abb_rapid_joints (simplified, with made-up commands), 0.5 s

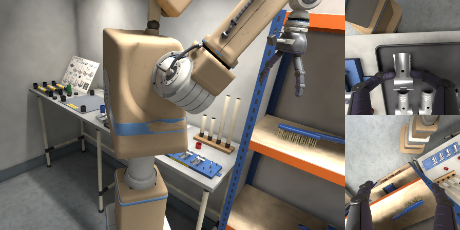R joints 149 12 -121 85 -84 57 60, 364 -187 532, 0 0 -100, 0 100 0, 126, tips 0 -74 146, 0 74 147. L joints 50 78 -121 114 -23 -30 52, 117 439 17, -1 0 -100, -55 83 0, 27, tips 0 23 129, 0 -21 130. Torso joints 689. Base. Camera -172 -676 670, 35 85 -39, 94 -34 10
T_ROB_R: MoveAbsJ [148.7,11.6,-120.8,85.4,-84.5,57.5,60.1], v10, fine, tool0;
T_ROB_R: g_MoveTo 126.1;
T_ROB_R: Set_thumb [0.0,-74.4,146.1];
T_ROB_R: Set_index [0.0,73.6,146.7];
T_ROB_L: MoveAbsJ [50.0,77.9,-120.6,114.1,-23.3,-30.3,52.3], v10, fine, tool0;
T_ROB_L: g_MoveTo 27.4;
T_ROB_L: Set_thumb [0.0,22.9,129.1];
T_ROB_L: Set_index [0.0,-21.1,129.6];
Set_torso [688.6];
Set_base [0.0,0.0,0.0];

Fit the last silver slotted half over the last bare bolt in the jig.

T_ROB_R: MoveAbsJ [148.7,11.6,-120.9,85.3,-84.5,57.5,59.9], v10, fine, tool0;
T_ROB_L: MoveAbsJ [59.2,83.0,-113.3,128.2,-44.8,-33.1,65.4], v150, fine, tool0;
T_ROB_L: g_MoveTo 12.4;
T_ROB_L: Set_thumb [0.0,17.4,127.7];
T_ROB_L: Set_index [0.0,-13.3,126.9];
